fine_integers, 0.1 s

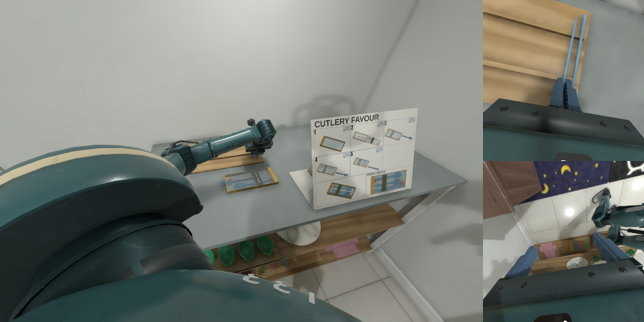R 286 -481 166, 8 16 -98, -87 49 1, 107. L 563 452 30, 29 46 -84, 85 -52 1, 5. Base. Head 45 40. Camera 89 60 486, 54 54 -64, 71 -71 0
28570,-48054,16576,-15130,25793,1407,10747,56333,45227,3048,-24175,-13617,-7280,456,0,0,0,7863,6978

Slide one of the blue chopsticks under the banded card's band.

28546,-48078,16565,-15129,25794,1407,10747,56331,45227,3547,-24183,-13599,-7297,25,-15,1,2,7855,6978
